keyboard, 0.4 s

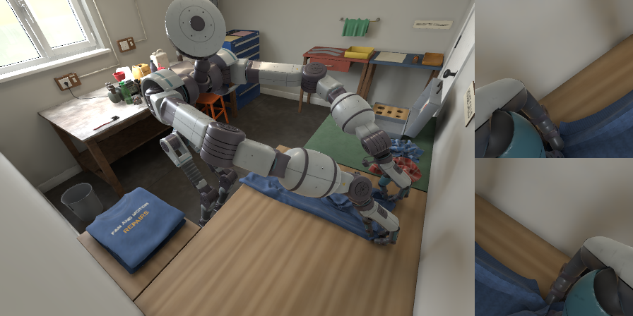R 444 775 453, 1 100 0, 83 -1 -56, 3, tips 22 48 151, 29 71 153, 6 72 154. L 582 775 628, 0 100 0, -76 0 64, 0, tips 22 -51 151, 30 -70 153, 5 -71 153. Base. Camera 797, -5 63 77, 100 8 0

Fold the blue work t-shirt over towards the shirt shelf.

R> x3 L> d3 r9 s3 j1 z22 thumb -2 17 3 index 0 -12 2 middle 0 -9 0
